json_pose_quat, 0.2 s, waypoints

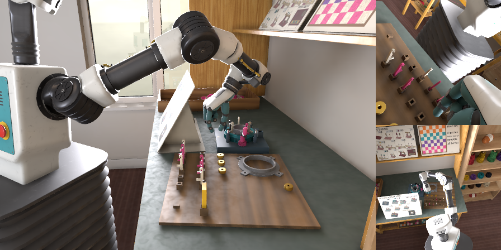R 409 -407 142, 1 1 -100, -77 64 -1, 8, tips 15 30 124, 16 63 126, 6 43 74, -10 40 66, -22 39 60. Base. Camera -401 -764 477, 81 47 -34, 50 -87 -2
{"arm": {"position": [0.409, -0.407, 0.142], "rotation": [0.007, -0.426, 0.904, 0.000], "gripper": 0.008, "thumb": [0.015, 0.030, 0.124], "index": [0.016, 0.063, 0.126], "middle": [0.006, 0.043, 0.074], "ring": [-0.010, 0.040, 0.066], "little": [-0.022, 0.039, 0.060]}, "base": [0.000, 0.000, 0.000]}

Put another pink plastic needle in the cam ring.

{"arm": {"position": [0.370, -0.412, 0.143], "rotation": [0.003, -0.564, 0.826, 0.001], "little": [-0.021, 0.039, 0.060]}}
